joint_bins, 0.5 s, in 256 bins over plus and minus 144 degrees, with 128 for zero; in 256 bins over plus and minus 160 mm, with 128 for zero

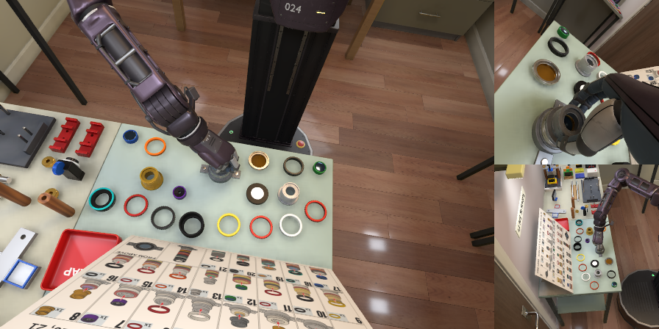R joints 95 55 -124 109 111 -29 -44, 428 -134 54, 0 0 -100, 21 98 0, 36, tips 13 14 105, 20 63 105, 5 63 105, -8 35 47, -18 35 43. Torso joints 671. Base. Camera 712 -69 621, -46 0 -89, -16 98 8

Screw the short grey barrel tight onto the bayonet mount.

127 131 128 136 88 131 181 68 128 128 128 128 128 128 128 128 128 128 128 128 128 128 128 128 128 128 128
